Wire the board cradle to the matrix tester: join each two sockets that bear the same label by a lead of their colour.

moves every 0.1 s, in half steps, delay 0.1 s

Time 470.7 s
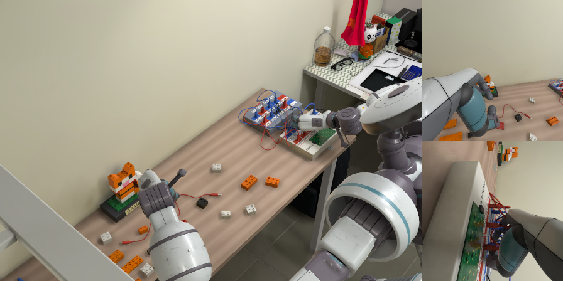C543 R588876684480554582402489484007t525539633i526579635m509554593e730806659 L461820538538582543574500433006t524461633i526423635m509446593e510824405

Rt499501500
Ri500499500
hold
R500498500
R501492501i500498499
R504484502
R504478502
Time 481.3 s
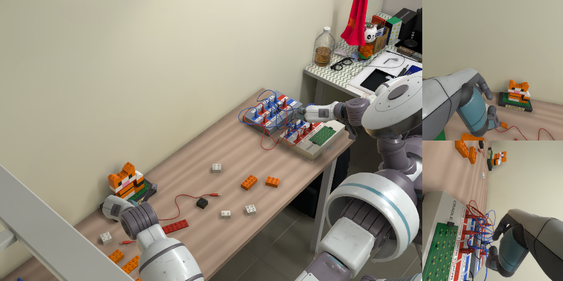C543 R591856674482561577402485489007t524539633i526577635m509554593e737797656 L426834527514580558597501476007t524461633i526422635m509446593e513829404

R501466506467512507500 L409528472501462502500
R501470506467512507500 L409530472501462502500
R500470509470512508500 L407532472501460502500
R501470511469512506500 L404534471501458502500
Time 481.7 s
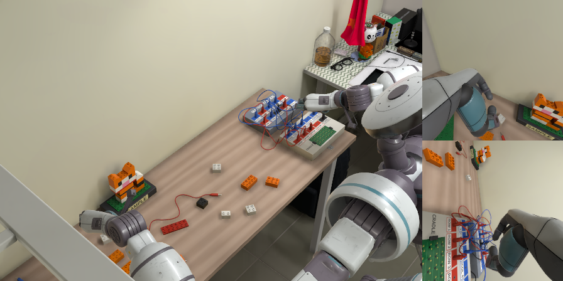C543 R592850675484577562402479501007t525539633i526577635m509554593e738793655 L406840521498579561600501502007t524461633i526422635m509446593e510833410

R501468511467512507500 L405536473501460502500
R501468511465512508500 L403536474502460503500
R502470512466512509500 L403536474502458503500
R502470512468512508500 L406538474501458502500
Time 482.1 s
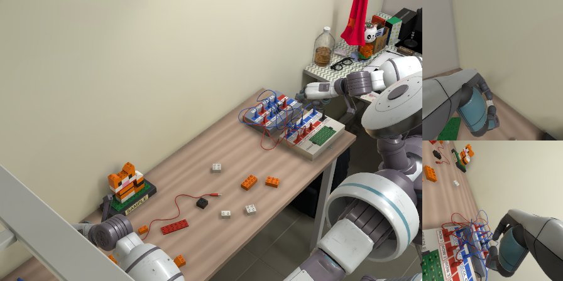C543 R592844676485589544404476516007t525539633i526577635m509554593e740791654 L385848515481578559595501530007t524461633i526422635m509446593e506840421

R503470514467512507500 L409540475501460502500
R503470514465512508500 L411540476501460502500
R503472514465512508500 L414544477501460502500
R503474514468512508500 L415548478501460502500
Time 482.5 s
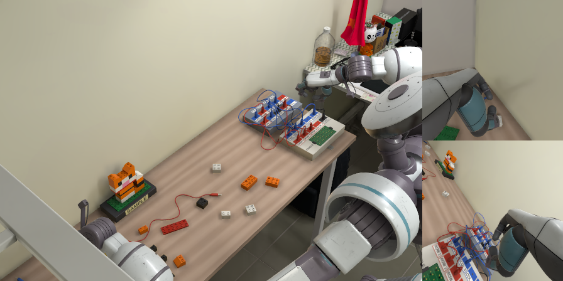C543 R593838678482596522408476530007t525539633i526577635m509554593e741789653 L365856509465577553583500555007t524461633i526422635m509446593e501845437

R504474516470512508500 L416554480501460502500e470506590
R507476517467512507500 L421560482499462503500
R507476517467512507500 L431562483499464503500
R506476519467512507500 L449562490501472502500
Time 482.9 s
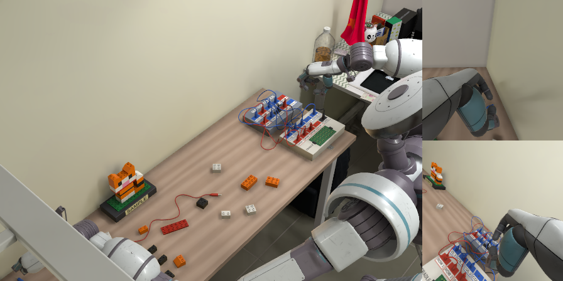C543 R593832680478598501412480544007t525539633i526577635m509554593e742788652 L348868504452577542566500575007t524461633i526422635m509446593e495846455

R506476519465512508500 L467556493501480502500
R506476519465514508500 L482550496498488501500
R506476519468514508500 L493544499
R508476518468512508500 L498530501
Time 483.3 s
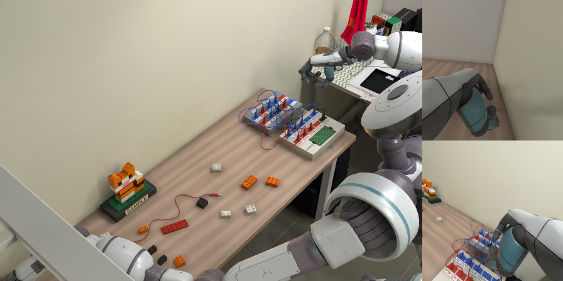C543 R594827683472594480418487556007t525539633i526577635m509554593e743787652 L341879502448577537557499582007t524461633i526422635m509446593e494846464

R507478517470510508500 L500522500
R506480515472510507500
R504484511473510506500
R504488507481508503500
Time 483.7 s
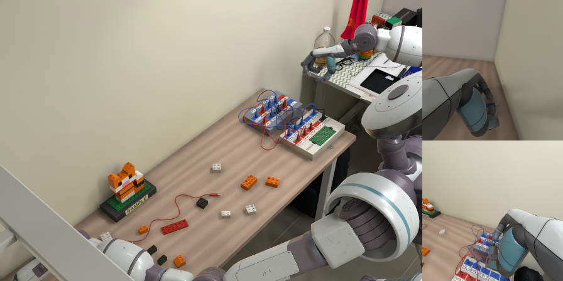C543 R595822686464586463423496564007t525539633i526577635m509554593e743787651 L341883502447577536557500582007t524461633i526422635m509446593e494847465

R503492505488506502500
L500500500
hold
hold
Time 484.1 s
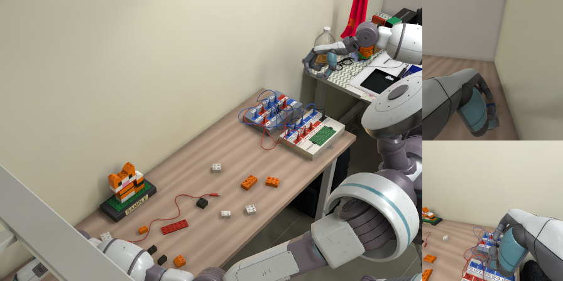C543 R596821687462582457426500567007t525539633i526577635m509554593e743787651 L341883502447577536556500583007t524461633i526422635m509446593e494847465

L499504498
L495508496
L493514495500502500500
L493518495
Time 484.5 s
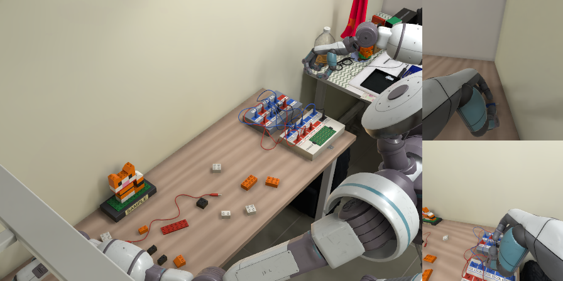C543 R596821687462582458426500567007t525539633i526577635m509554593e743787651 L340884501447577537557500582007t524461633i526422635m509446593e494847466

L494520494
L496518497
L497514499
L500514500
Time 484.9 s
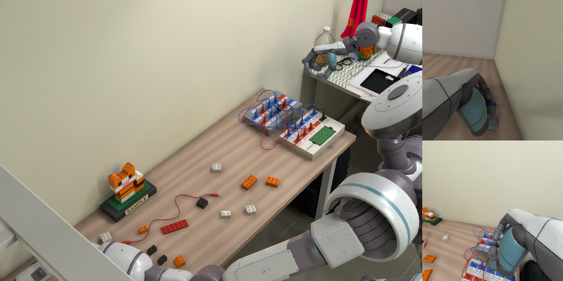C543 R596821687462582458426500567007t525539633i526577635m509554593e743787651 L340888501448577537557500582007t524461633i526422635m509446593e494847467

L501510502
L501508502
Lt500501501
hold
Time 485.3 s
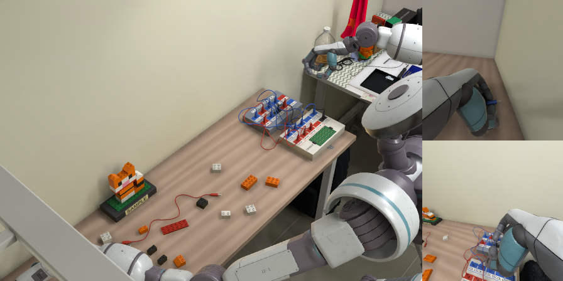C543 R596821687462582458426500567007t525539633i526577635m509554593e743787651 L340889501447577537557500582006t524461633i526422635m509446593e494847467

hold
hold
hold
hold
L498506501t500499501i500502500
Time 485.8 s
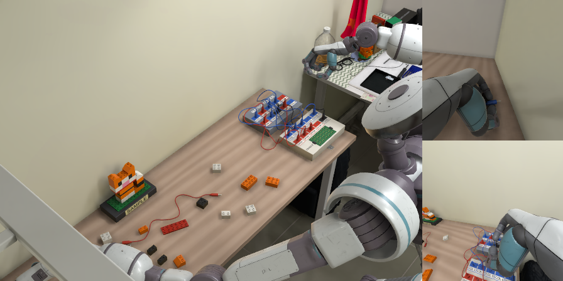C543 R596821687462582458426500567007t525539633i526577635m509554593e743787651 L340889501447577537557500582006t524461633i526422635m509446593e494847467

Lt499496500i500505500
hold
Lt499496500i500505500
L499506498i501505500
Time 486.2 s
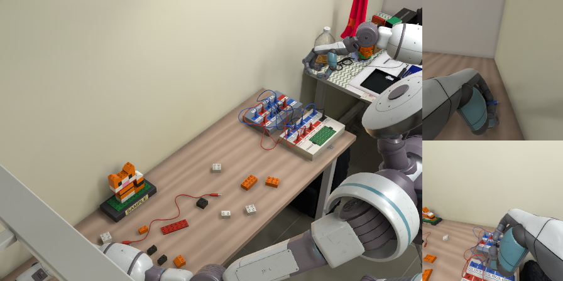C543 R596821687462582458426500567007t525539633i526577635m509554593e743787651 L340889501447577537557500582001t525458633i527427635m509446593e494847468

Lt499497500i500505500
Lt499501500i500501500
Lt500498499i501503498m500500499
Lt500495498i501505497m500500496
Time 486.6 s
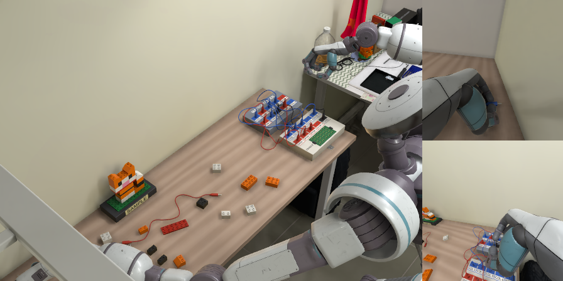C543 R596821687462582458426500567007t525539633i526577635m509554593e743787651 L340889501447577537557500582000t525457633i527430635m509446592e494847467

Lt500494498i501506497
Lm500500496
Lm500500496
Lm500500496
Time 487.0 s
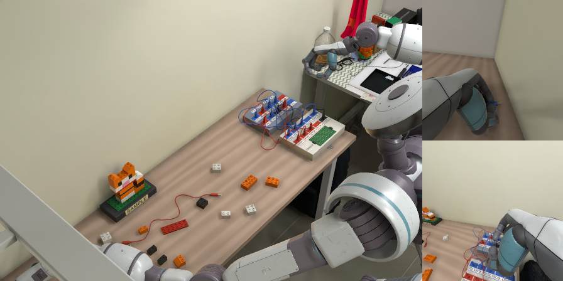C543 R596821687462582458426500567007t525539633i526577635m509554593e743787651 L340890501447577537557500582000t525457633i527431635m509446587e494847467

Lm500500496
hold
Lm500500496
hold
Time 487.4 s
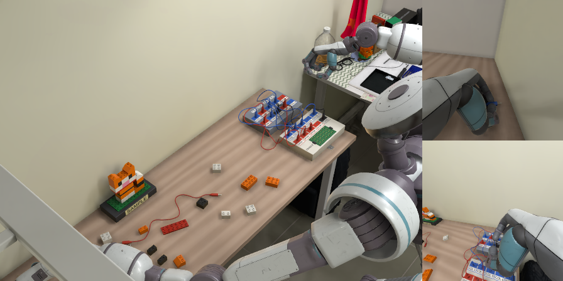C543 R596821687462582458426500567007t525539633i526577635m509554593e743787651 L340890501447577537557500582000t525457633i527431635m509446582e494847467

hold
L499500498t500492497i501507497m500499498
L499496498
L500488500m500499498
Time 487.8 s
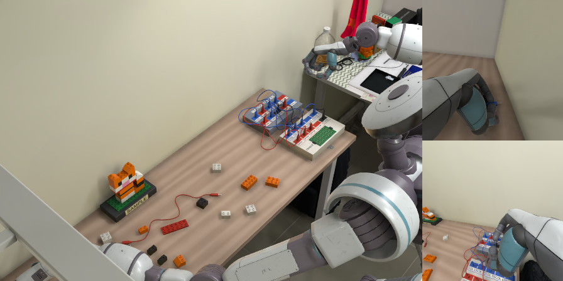C543 R596821687462582458426500567007t525539633i526577635m509554593e743787651 L340889500447577537557500582000t525456633i527431635m509445579e494847467

L500478500t500495498i501505498m500499499
L500468500t500496498i501504498
L500464500
L500468500
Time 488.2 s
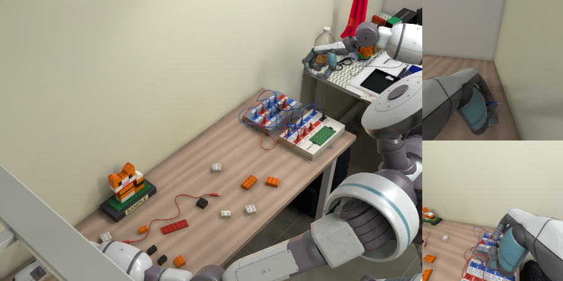C543 R596821687462582458426500567007t525539633i526577635m509554593e743787651 L340884501447577537557500582000t525456633i528431635m509444578e493846466

L500474500
hold
hold
L498500501
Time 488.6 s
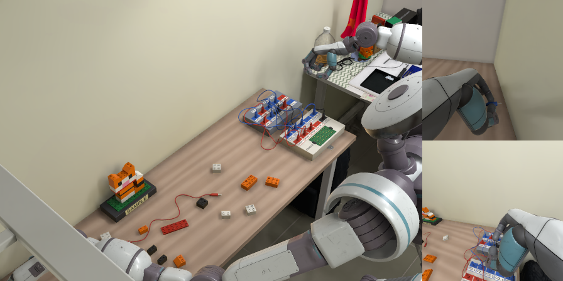C543 R596821687462582458426500567007t525539633i526577635m509554593e743787651 L340880501447577537557500582000t524456633i528431635m509444578e493845465

hold
L500498500
L505492493499502503500
L510480481496506505500
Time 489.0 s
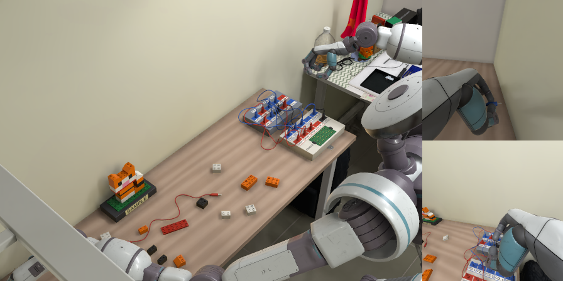C543 R596821687462582458426500567007t525539633i526577635m509554593e743787651 L340879500447576537558501582000t524456633i528431635m509444578e493846464

L519462464492510507500
L526446451490514510500e521502406
L533430440486518512500
L536420437484522513500t501495498i501505497
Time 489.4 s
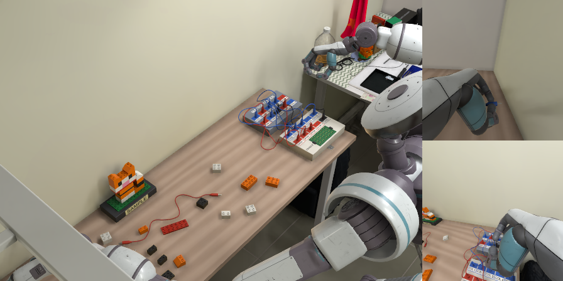C543 R596821687462582457426500567007t524539633i526577635m509554593e743787651 L345869491445576535564511576000t524456633i528431635m509444578e498846447

L536414437484524516500t501494498i501506497
L535412439484524516500t501493497i501507497
L534408445484522513500t501492496i501507496e527444391
L529404450484520513500t501491496i501508496e524430400
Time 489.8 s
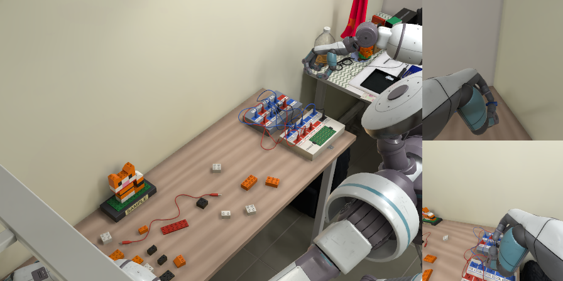C543 R596821687461582457426500567007t525539633i526577635m509554593e743787651 L352851479443574535573527563000t525456633i527431635m509444578e504839423

L525400459484520513500e521426413
L520398466486520512500i502509496e517424427
L518396474488518511500i502509495e514420438
L513392479488516511500i501508496
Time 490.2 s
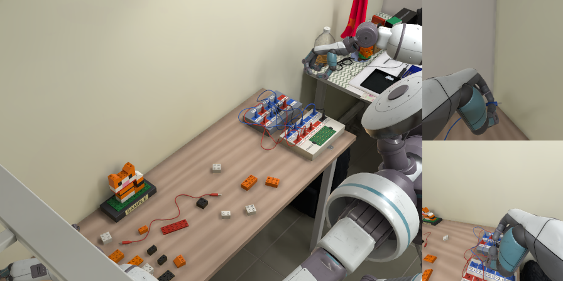C543 R596821687461582457426500567007t525539633i526577635m509554593e743787651 L356830471440572535577540549000t525456633i528431636m509444578e508823408

L510394485489516509500t501493497i501507496
L508398489489516509500t501496498i501504498
L505396493489516509500e503422473
L504392495490516510500t501495498e502422478
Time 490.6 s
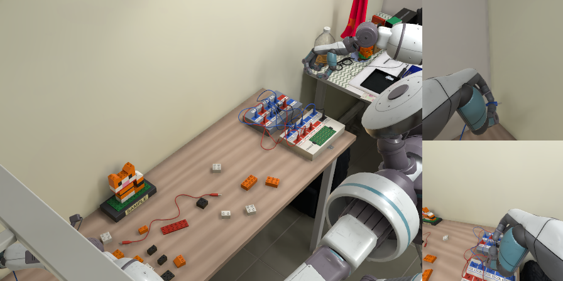C543 R596821687462582457426500567007t525539633i526577635m509554593e743787651 L358808469440571536579549536000t525457633i528431636m509444578e509807401

L503388496490514510500e501430486
L503388498490514510500
L503390498490514510500
L504392500491514509500
